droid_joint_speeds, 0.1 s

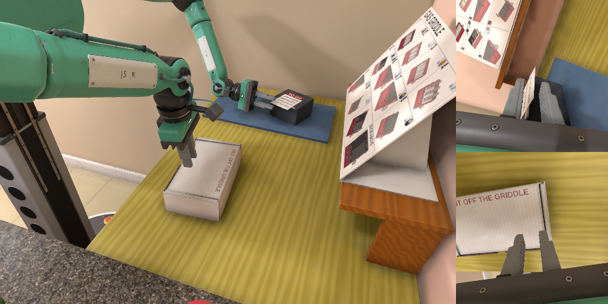R joints 99 32 -117 110 84 -59 77, 541 -101 180, 10 10 -99, 3 -99 -10, 20. L joints 67 57 -122 87 -75 -55 81, 662 377 91, 96 -29 -2, -7 -17 -98, 22. Torso joints 812. Base. Camera 771 -601 617, -21 76 -61, 96 27 0

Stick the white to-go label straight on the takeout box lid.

[0.00, 0.00, 0.00, 0.00, 0.00, 0.00, 0.00, 0.82, -0.01, -0.15, 0.08, -0.24, 0.01, 0.10, 0.11, 0.80, 0.000, 0.000, 0.000, 0.00]
